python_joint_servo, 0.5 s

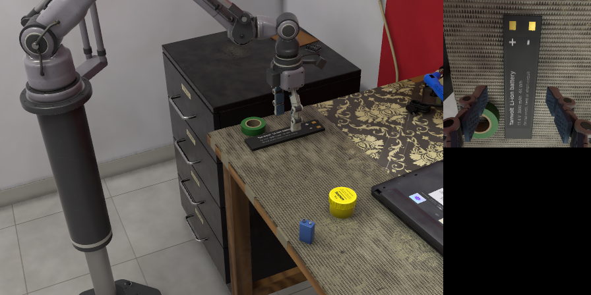R joints -21 51 133 0 90 -24, 515 199 50, 0 1 -100, 71 -70 0, 72. Camera 870 -961 796, -35 75 -56, 92 38 -6
arm.servo_j([-0.367, 0.890, 2.330, 0.004, 1.565, -0.422])
arm.gripper.move(0.072)

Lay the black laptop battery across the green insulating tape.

arm.servo_j([-0.353, 0.949, 2.414, 0.004, 1.565, -0.436])
